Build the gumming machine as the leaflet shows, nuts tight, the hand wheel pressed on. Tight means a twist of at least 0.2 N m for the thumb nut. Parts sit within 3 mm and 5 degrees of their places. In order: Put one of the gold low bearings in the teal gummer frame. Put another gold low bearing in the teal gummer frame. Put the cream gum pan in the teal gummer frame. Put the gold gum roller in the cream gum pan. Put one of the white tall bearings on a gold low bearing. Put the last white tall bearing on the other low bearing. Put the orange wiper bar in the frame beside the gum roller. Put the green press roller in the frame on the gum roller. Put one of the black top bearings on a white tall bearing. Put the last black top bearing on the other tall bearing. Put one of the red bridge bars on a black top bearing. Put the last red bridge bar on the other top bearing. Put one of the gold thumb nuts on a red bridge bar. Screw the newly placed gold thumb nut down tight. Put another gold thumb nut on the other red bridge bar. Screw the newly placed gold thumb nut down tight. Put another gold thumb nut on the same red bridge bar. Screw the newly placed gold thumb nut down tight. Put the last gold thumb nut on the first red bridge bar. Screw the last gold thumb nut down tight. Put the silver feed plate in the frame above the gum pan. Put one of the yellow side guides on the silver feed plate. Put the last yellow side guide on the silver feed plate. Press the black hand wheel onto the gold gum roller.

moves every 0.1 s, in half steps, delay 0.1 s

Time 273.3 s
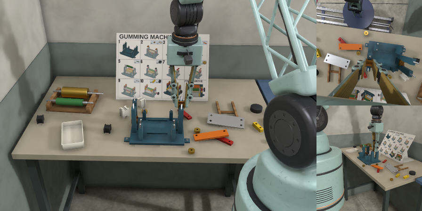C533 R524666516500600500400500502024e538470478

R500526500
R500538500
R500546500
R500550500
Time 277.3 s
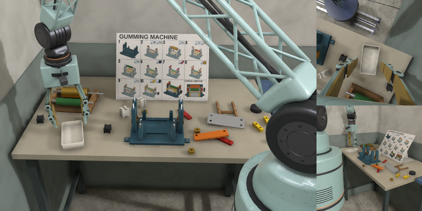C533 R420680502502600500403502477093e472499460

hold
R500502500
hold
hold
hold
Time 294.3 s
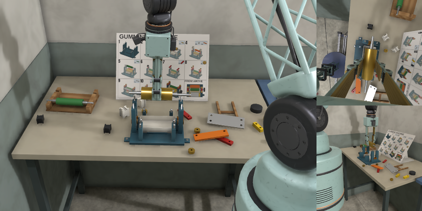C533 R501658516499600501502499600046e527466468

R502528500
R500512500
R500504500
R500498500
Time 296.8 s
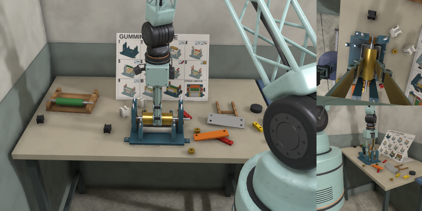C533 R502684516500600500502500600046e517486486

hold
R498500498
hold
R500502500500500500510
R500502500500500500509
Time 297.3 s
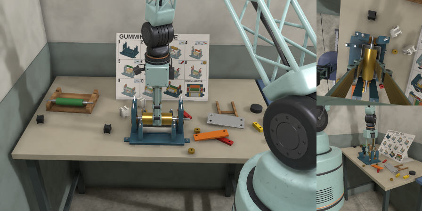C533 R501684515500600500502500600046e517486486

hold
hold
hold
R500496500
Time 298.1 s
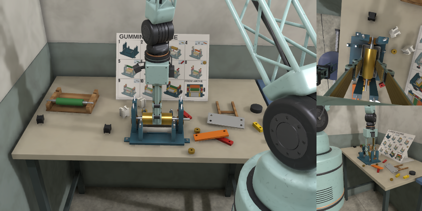C533 R501681516500600501502499600055e518483483

R466404523500482500493
R440406541498468498500
R419420555498454498495
R402448568498444500500
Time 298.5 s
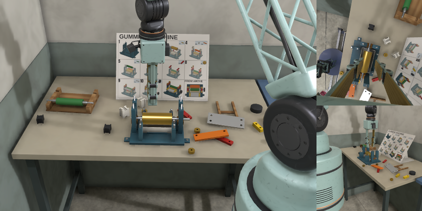C533 R494661520500600501488499599048e521472472

R398476570500442502497
R408514562500450502500
R426548550502460502500
R453576532502474504500
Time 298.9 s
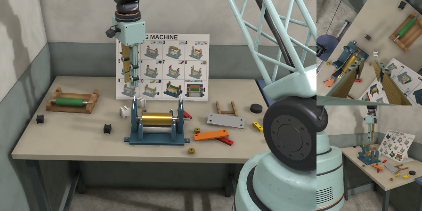C533 R474654535501600499449501586040e513478474

R477590516504486504500
R491586507504494504500
R496572500
R500546500
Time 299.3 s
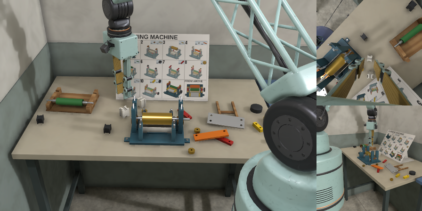C533 R467672539501600499438501579040e505491483

R500524500
hold
hold
hold
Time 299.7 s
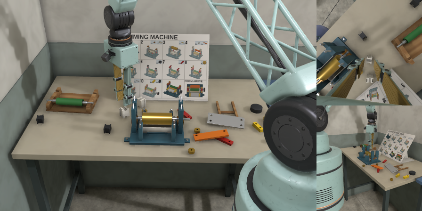C533 R467678539500600500438500579040e503495485

hold
R500506500
R500512500
R500524500
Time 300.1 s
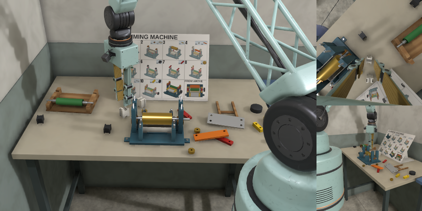C533 R467679539500600500438500579040e503495486

R500536500
R500542500500498500500
R500540498
R500528498
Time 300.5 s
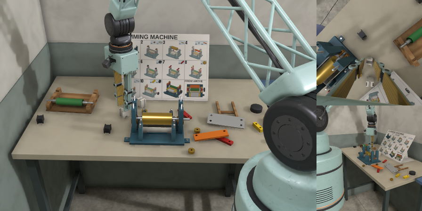C533 R467686539500600500438500578040e501500489

R500514500502500500475
hold
hold
hold
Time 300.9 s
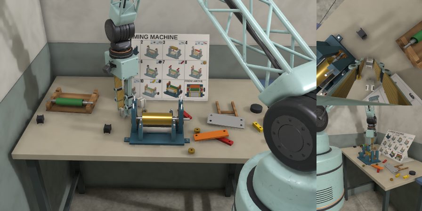C533 R467690539500600500438500578040e500503490

hold
hold
hold
hold
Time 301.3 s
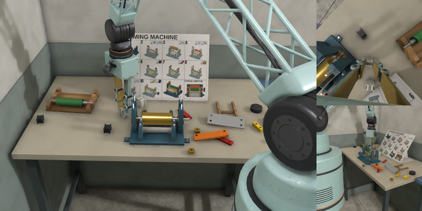C533 R467690539500600501438499578025e500503490

hold
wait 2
R500494500
R500486500500502500500
R502462496500512500500
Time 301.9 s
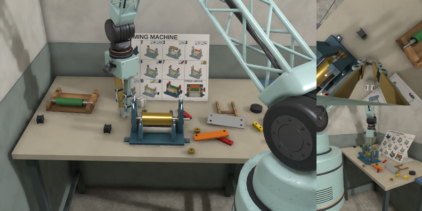C533 R467689539500600501438499578024e500503490

R505438490500524500500
R509414483498542500500
R510402481498558500500
R512396477496566498500
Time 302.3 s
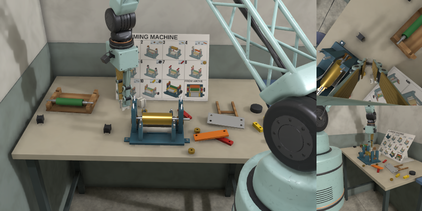C533 R468677537499600502454498589024e504492484

R514398475496570498500
R514414473496574498500
R514434473498574500500
R514462475498572500500
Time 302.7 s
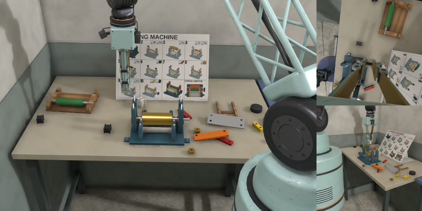C533 R471655532499600501506499600024e512477472

R514482473496572498500
R512496475496574498500
R512500473498574500500
R514500473500572500500
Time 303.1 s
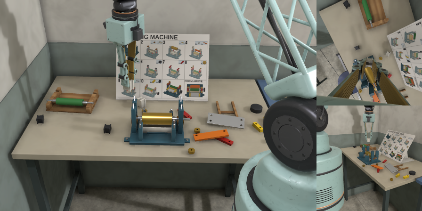C533 R474649526500600500559500581024e514471467

R514498475500572500500
R514500473498572500500
R514502475498570500500
R512502479498560500500
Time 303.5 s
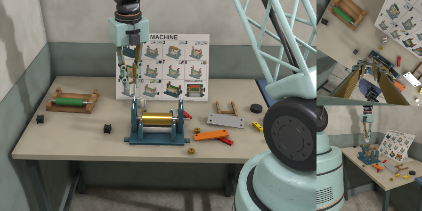C533 R477649520500600501593500536024e516468464

R509504483498548500500
R507520489498530498500
R502534496498514498500
R500538500
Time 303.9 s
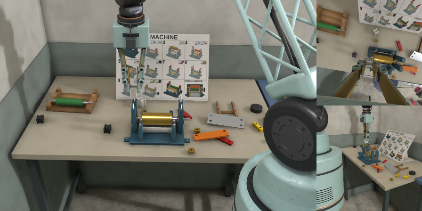C533 R479651516500600500600500500024e516468463

R500530500
R500518500502500502500
R500508500
R500502500
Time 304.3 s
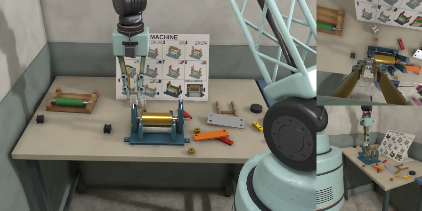C533 R479658516501600499600499498024e513472467

R500502500
hold
hold
hold
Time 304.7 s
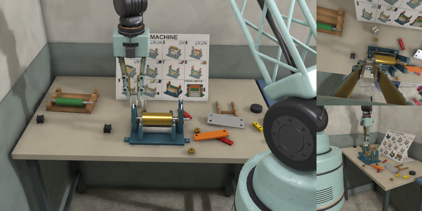C533 R479659516500600500600500498024e513472467

R498502496
R499504494
R500506496
R502506500
R502504502
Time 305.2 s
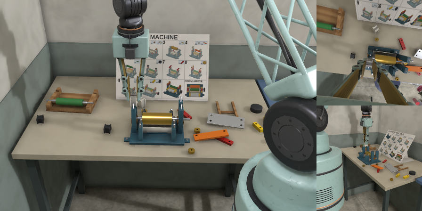C533 R479660515500600500600500498024e513473467

R502502504
R500504504
hold
R500506502
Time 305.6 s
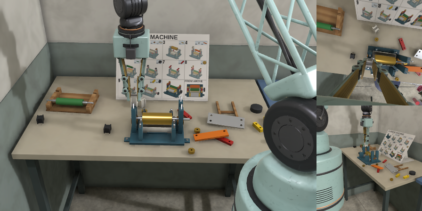C533 R479660516500600499600500498024e513473468

R500508500
hold
hold
R500500500
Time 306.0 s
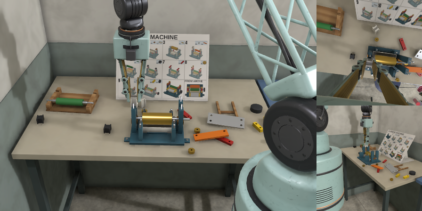C533 R479661516500600500600500498024e512474468

hold
hold
R500502500
R500508500
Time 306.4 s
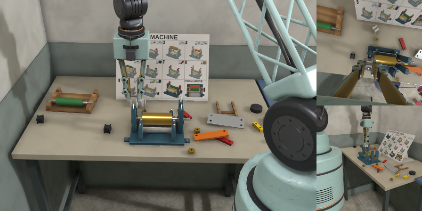C533 R479661516500600500600500498024e512474468

R500520500
R500530500
R500540500
R500548500
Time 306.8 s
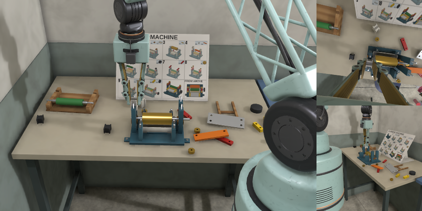C533 R479665516500600500600500498024e511476471

R500546500
R500536498
R500520500
R500510500502500500510
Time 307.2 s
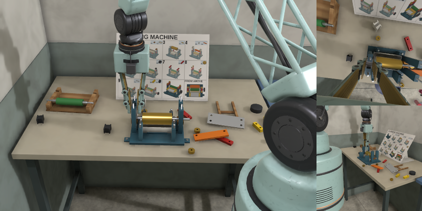C533 R479675516500600499600500498024e507483476

R502504498502500500507
R500502498500500500500
R500500500
hold
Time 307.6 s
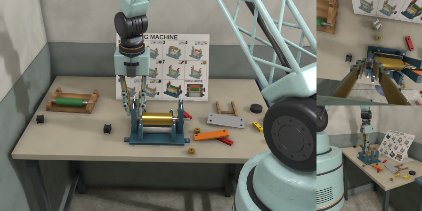C533 R479676516500600500600500498032e507483476

R500494500
R500486500
R500466500
R500444502
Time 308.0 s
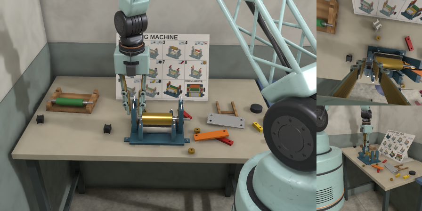C533 R479674516500600500600500498031e507482476

R502428504500498500500
R501424510500494500500
R503436532498484500500
R507454559498472498503
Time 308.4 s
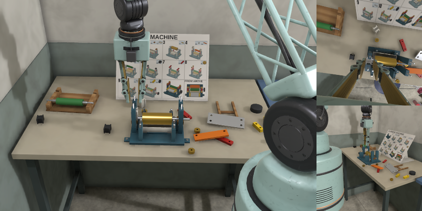C533 R479660517500600501600500500031e513473468

R511482589498456498500
R513502607500444500505
R514530620500440500500
R512550617502442500500
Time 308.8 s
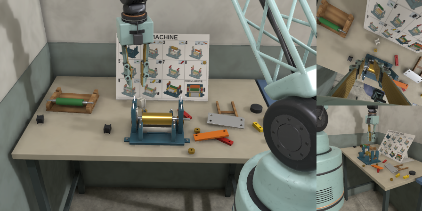C533 R482654534500600499595500532037e518475474

R510572599504450500500
R510584575504462500500
R506582547506478501500
R502568522506490501500
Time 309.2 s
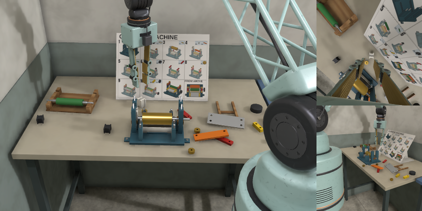C533 R484668556501600497576501565037e518492491

R501542506
R502522502
R500508498
R500502498
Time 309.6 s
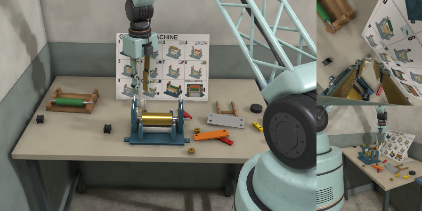C533 R484678559501600499573500568037e516499496

hold
hold
hold
hold
R500504500
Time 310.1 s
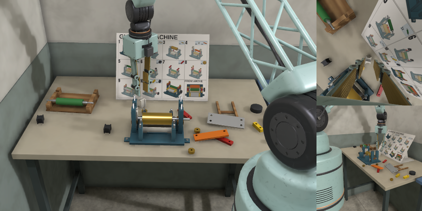C533 R484678559501600500573500568037e516499496

R498510500
R498524500
R498536500
R498544500
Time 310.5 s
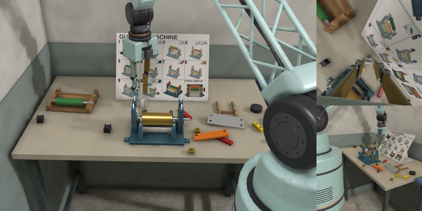C533 R484682559501600500573500568037e515501497

R498540498500502502500
R498526498
R498514500502500500477
hold
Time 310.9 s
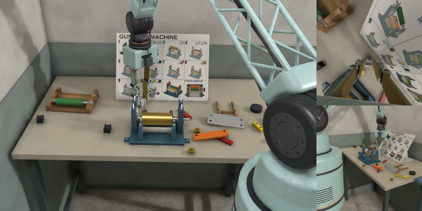C533 R484689559500600500574500567037e513506500

hold
hold
hold
hold
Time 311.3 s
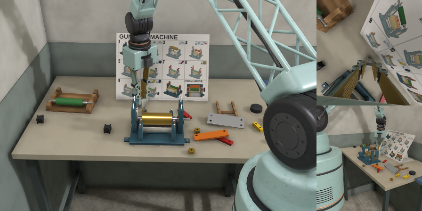C533 R484690558500600500574499567024e513507500

hold
R502496500
R504486498500502502500
R513464487500506502500
R524442472500514500500
